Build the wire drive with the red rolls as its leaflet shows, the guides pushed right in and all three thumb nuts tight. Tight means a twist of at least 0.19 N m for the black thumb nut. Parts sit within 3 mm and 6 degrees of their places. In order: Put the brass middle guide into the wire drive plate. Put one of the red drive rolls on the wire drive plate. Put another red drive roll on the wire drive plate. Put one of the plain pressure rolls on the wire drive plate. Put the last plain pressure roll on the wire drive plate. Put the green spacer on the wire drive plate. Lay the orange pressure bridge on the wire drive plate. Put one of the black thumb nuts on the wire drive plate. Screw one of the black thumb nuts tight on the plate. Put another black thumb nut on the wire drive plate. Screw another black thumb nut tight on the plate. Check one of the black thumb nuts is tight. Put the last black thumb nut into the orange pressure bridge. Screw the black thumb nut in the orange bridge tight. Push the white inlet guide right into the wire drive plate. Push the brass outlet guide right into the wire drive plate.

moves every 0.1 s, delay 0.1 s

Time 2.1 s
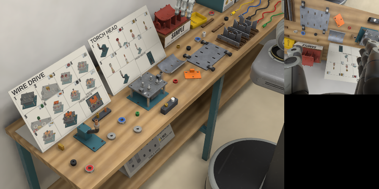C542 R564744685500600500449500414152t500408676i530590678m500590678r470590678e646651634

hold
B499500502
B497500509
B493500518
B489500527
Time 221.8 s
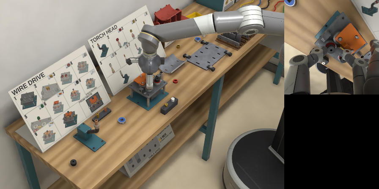C542 R514805614501599511507489599018t500477675i530605672m500518678r470607671e610713601

R500501501500550500500r500498501
R500501501499550500500t500507498i500497501m500490497r500495503
R500501501499549500500t500506498i500499500m500493497r500496502
R500501501500549500500t500505499i500501499m500494498r500499500
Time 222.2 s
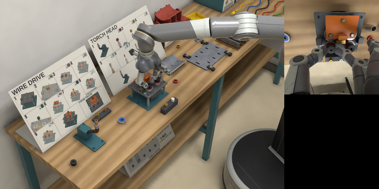C542 R514805614508599507574490566018t500477676i530599675m500518678r470604673e607721602

R500501500500549500500t500505499i500506497m500495498r500503498
R500501500499549500500i500508496m500494498r500505497
R500501501499549500500i500507496r500505497e499507500
R501501500500549500500i500505497r500504497
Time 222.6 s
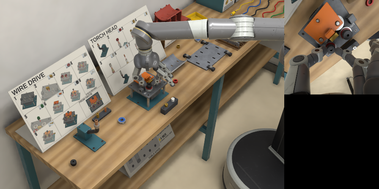C542 R514805614510599500599490497018t500477676i530605671m500519678r470606671e605725605

R501501500500547500500
R500501500499530500500t500505498i500502498r500502499
R500501500500511500500t500506498i500499500m500492498r500500501
Ri500498501r500498502
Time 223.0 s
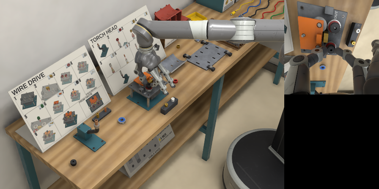C542 R514805614509599494582489444018t500477676i530608669m500519677r470609669e606726603

R500501500500499500500i500497502
R500501500499496500500t500505498i500498501m500494498r500500499
R500499500500480500500t500502499i500501500m500498499r500501499
R500497499500461500500t500499500i500502499m500501500r500502499
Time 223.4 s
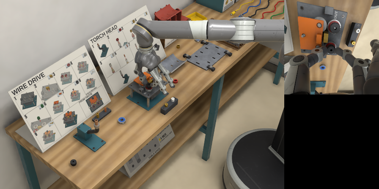C542 R514805614509599494585489449018t500477676i530606671m500519678r470607670e605726604

R500497499500451500500t500498500m500502500
R500498499500449500500t500497500m500504500
R500499499500450500500t500497500m500504500
R500500500500451500500t500498500i500504497m500504500r500503498
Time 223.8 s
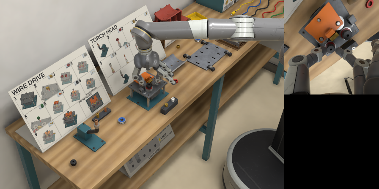C542 R514804614510599502598489519023t500474676i530608670m500521678r470609669e605725605

R501500500500451500500i500510493r500509493
R501499499500451500500i500513491r500510492
R501499499500451500500i500511491m500501500r500510492
R500500500500450500500i500507494r500508493
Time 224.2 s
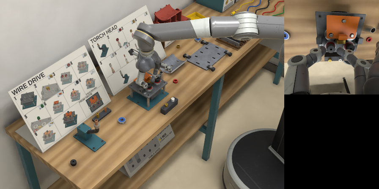C542 R514804614506599509557490582028t500473676i530619662m500524678r470617663e607720603

R500500500500451500500i500503497
R501499500500451500500i500503497r500503497
R501499500500451500500i500503497
R501499500500451500500i500503497r500501499
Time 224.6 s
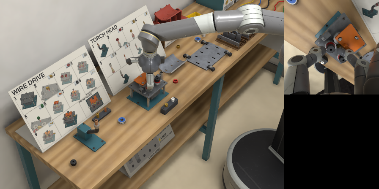C542 R514804614499599510484490598028t500473676i530619662m500525678r470624657e610712601

R501500501500451501500i500503497e507480505
R500500501500451501500i500503497
R500499500500451500500i500503497
R500499501500451500500
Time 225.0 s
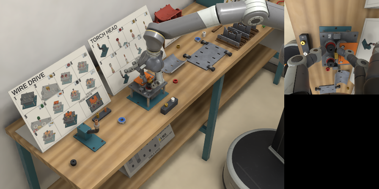C542 R514804614491599506420489559028t500473676i530617664m500524678r470624657e613703604

R501500501500451500500i500505496
R500500500500451500500
R500500500500451500500
R500501501500451500500i500505496
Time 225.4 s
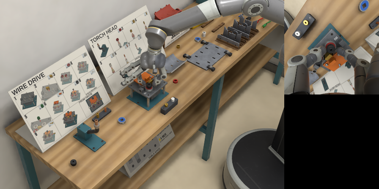C542 R515804614489599499401489487028t500473676i530619662m500524678r470624657e613698614

R500502502500452499500i500505496
R500503501500454499500
R500503500499470500500
R500500500499489500500i500502498
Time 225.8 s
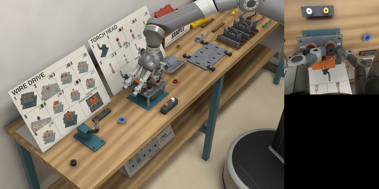C542 R515805614493599493433490426028t500473676i530623659m500524678r470624657e611699623

R500499500
hold
hold
hold
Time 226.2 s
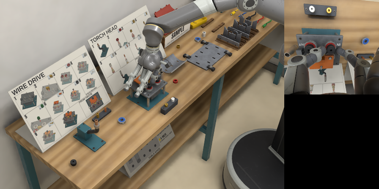C542 R514805614493599492436489424028t500473676i530623659m500524678r470624657e611700625

R501500500500501500500t500505500i500502498m500496500
R500500500500505500500
R500500500500522500500t500505500m500496500
R500500499500539500500t500499500m500496501
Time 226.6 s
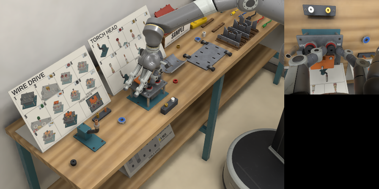C542 R514805614493599492430489429022t500476676i530622659m500522678r470624657e611700624

R501500498501547500500m500499500
R500500499501549500500t500504498i500502498m500495498r500499501
R500500500500549500500t500510497i500499501m500491496r500495504
R500500500500549500500t500513496i500494505m500487495r500493506
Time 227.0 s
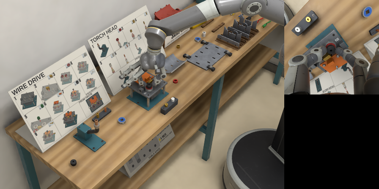C542 R514805614490599499401490493021t500475676i530621660m500520678r470624657e613699616

R500500499500550500500t500511497i500492506r500492506
R500500500501549500500i500491507r500492506
R499500500501549500500i500492506r500492506
R499500500500549500500i500492505r500492505
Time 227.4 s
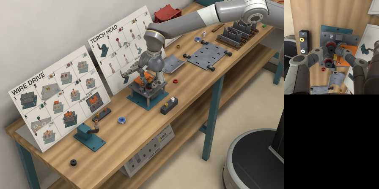C542 R515805614492599507423490563018t500477676i530613667m500519677r470615664e613702607

R499500500500549500500i500496503r500492505
R499500501501549500500r500492505
R499500501501549500500i500497502r500492504
R500500501500549500500i500499500r500492504
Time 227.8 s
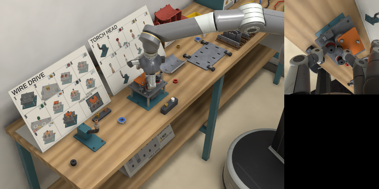C542 R515805614499599511489489599018t500477676i530609670m500519677r470605670e611711601

R500500501500549500500r500493504
R499500501500550500500
R500500501500550500500r500496503
R500501502500549500500
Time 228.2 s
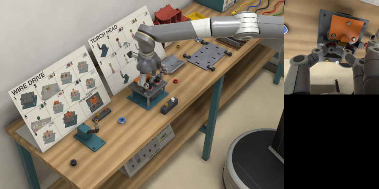C542 R514805614507599508561489579018t500477676i530602674m500519677r470598675e608720602

R500501502500549500500
R500500501500549500500
R501500501500549500500
R501501501499549500500
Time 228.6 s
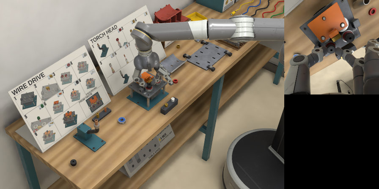C542 R514805614511599502598489515018t500477676i530602674m500519677r470596676e605725605

R501501501499550500500e501503496
R501500501500547500500
R501500500500530500500
R501500500500511500500
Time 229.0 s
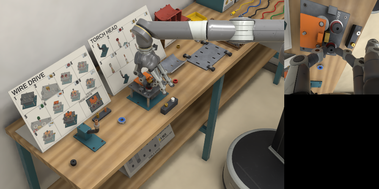C542 R514805614509599494584489447018t500477676i530602674m500519677r470596676e605727604

hold
hold
R501498500500478500500t500509497i500506497m500490497r500499500
R501497500500456500500t500503499i500502499m500496499
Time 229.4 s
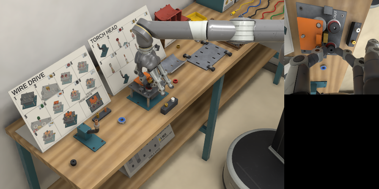C542 R514805614509599495584489447018t500477676i530602674m500519677r470596676e605727603

R501497499500449500500t500499500i500499500m500501500r500501500
R501498499500449500500t500498500m500503500r500501500
R501499499499450500500t500497500i500498501m500505500
R500500499500450500500t500497500
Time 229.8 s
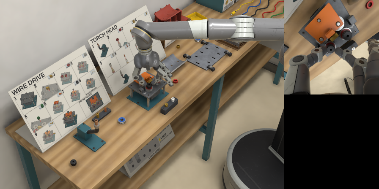C542 R515804614510599502597489520021t500475676i530601674m500519677r470596676e605726605

R500500499500450500500i500505498r500505497
R501500499500451500500
R501500500500451500500i500511492m500502501r500515491
R500499500500450500500i500508494r500516490
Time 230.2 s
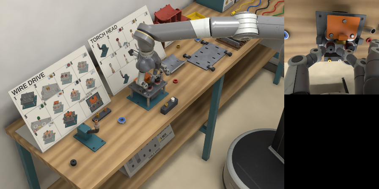C542 R515804614506599509556489582026t500473676i530606672m500523677r470600674e607721602

R500499500500450500500i500514489m500502501r500518488
R501499500500451500500i500514489r500513490
R501499500500451501500i500511492r500510492
R501499500500451501500r500506495e507480501
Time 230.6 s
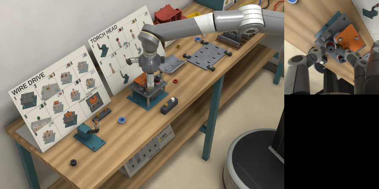C542 R514804614498599510482490598028t500473676i530614666m500524678r470619661e611712601

R501500501500451500500i500505496
R500501500500451500500i500506495
R500499501500451500500i500505495m500501500r500501499
R501499501500451500500
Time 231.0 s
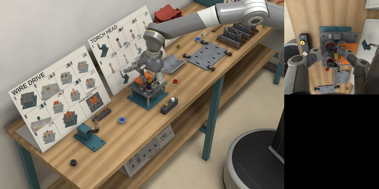C542 R514804614491599506419490558028t500473676i530622660m500524678r470624658e613703604

R500500500500451500500i500503497
R500500500500451500500i500503497
R500500501500451500500i500503497
R500500501500451500500i500503497
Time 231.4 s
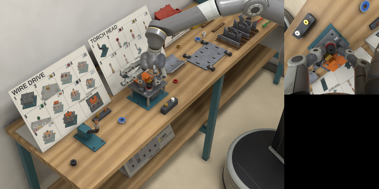C542 R515804614490599499402489486029t500473676i530620661m500525678r470624657e613698613

R500502501500452500500i500503497
R500503501499455499500i500503497
R500502501499471499500i500503497
R499501500500490500500i500503497
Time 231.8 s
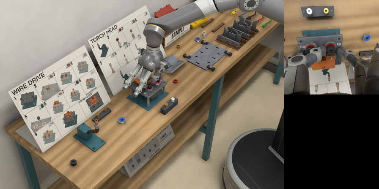C542 R515805614493599492433490426029t500473676i530618663m500525678r470624657e611699623

R500500499i500503497
hold
Rt500504500i500508493m500497500
R500500501500501500500t500506500i500509492m500495500
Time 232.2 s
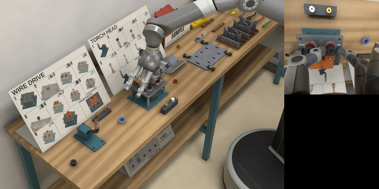C542 R514805614493599492436490424029t500473676i530615665m500525678r470624657e611700624

R500500500500504500500m500495500
R501500499500520500500t500501500m500495500
R501500499500538500500t500502499m500499500
R500500499500546500500t500505498i500504496m500494498r500499502
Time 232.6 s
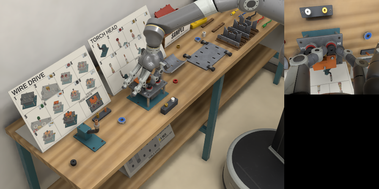C542 R515805614492599494421490439022t500476677i530620661m500521679r470624657e611699623

R500500499500549500500t500509497i500501499m500489496r500495504
R500500499500549500500t500512496i500496503m500485494r500493506
R500500500501549500500i500494505r500492506
R499499500501549500500i500494505r500492506
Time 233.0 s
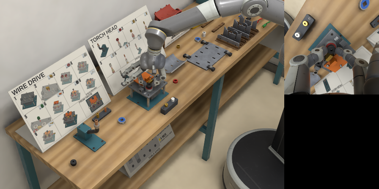C542 R515805614490599501401490510019t500477676i530615665m500520678r470619661e613699614

R499500500500549500500i500496503r500492506
R499500500500549501500i500497502r500492505
R499500500501549500500i500497502r500492505
R499499500501550500500r500492505
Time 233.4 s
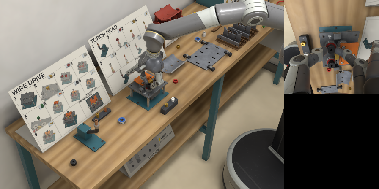C542 R515805614493599508435490576019t500477676i530609669m500519678r470610668e613704605

R499500501500549500500i500498501r500492505
R499500501500549500500r500492505
R499500501500550500500i500498501r500491504
R499500501500549500500i500497502
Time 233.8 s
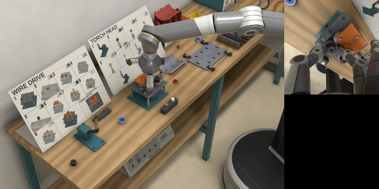C542 R515805614501599510506490599019t500477676i530607671m500519678r470600674e610713601

R500500502500549500500i500496502r500495502
R500500502500549500500
R499500502500550500500
R500501502500550500500t500509497i500497501m500491497
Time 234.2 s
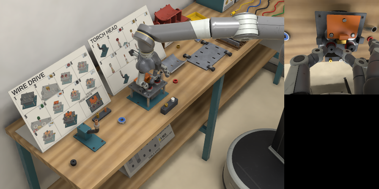C542 R514805613507599507573490568015t500478676i530602673m500517676r470594676e607721602

R500503502499550500500t500504499i500499500m500498500r500504498
R501504503499550500500t500503499i500501499r500509496
R501504503500550499500i500506497r500511494
R501505502500550499500i500507496r500510495
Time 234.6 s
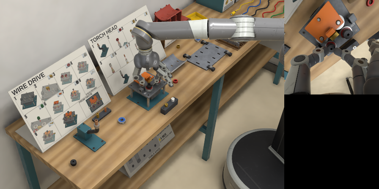C542 R514804613510600500600490498011t500480675i530602673m500515676r470600674e605725605

R502505504500548499500i500506496r500507496e502503494
R502504503500532500500i500504497r500505497e501503492
R501505501500513500500
Ri500502499r500502499
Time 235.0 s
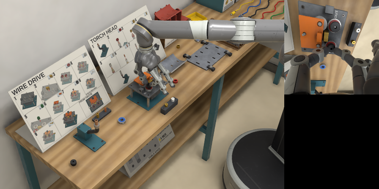C542 R514804614508600495583490444011t500481675i530609669m500515676r470608669e606726603

hold
R502504502500498499500
R502503502500481499500t500501500m500499500
R502501502500460499500t500499500i500499500m500501500r500499500
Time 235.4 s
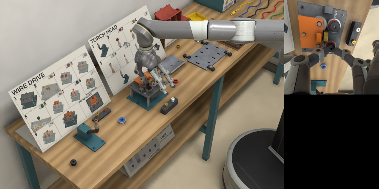C542 R514804613508600495585490448011t500481675i530610668m500515676r470610668e606726603

R502500501500450499500t500498500m500502500
R501501500500447499500t500496500m500504500
R500501499500447500500t500496500m500505500
R501501499500447500500
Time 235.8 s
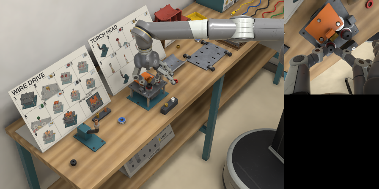C542 R514804614510599503598490520016t500478675i530609668m500517676r470609668e605726605

R501500500500448500500t500497500m500502500
R501499500500448500500
R501499500500448500500t500499500
R500500499500448500500
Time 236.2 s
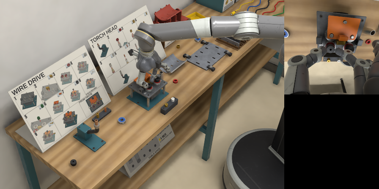C542 R515804614505600509552490585021t500475675i530609668m500520676r470609668e608720602

R500500499500448500500i500503499m500501500r500503498
R501499500501449500500i500508495m500503501r500509494
R501499501501449500500t500499501i500510493m500504502r500512492
R501499500500448500500i500510492m500504502r500511492
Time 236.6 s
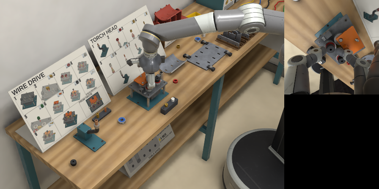C542 R515804614497599510475489596023t500475675i530614665m500521676r470614665e611711601

R501500501500448500500t500498501i500508494e506481509
R501500501500449500500i500505496r500504497
R501500500500450500500i500503498
R500499500500450500500
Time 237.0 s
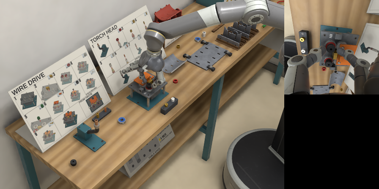C542 R515804614491599506414489549028t500473676i530624658m500524678r470624657e614702605

R499500501500450499500
R499502501500451498500r500502498
R499504501500451497500i500502498r500502498
R500506500501451496500i500502498
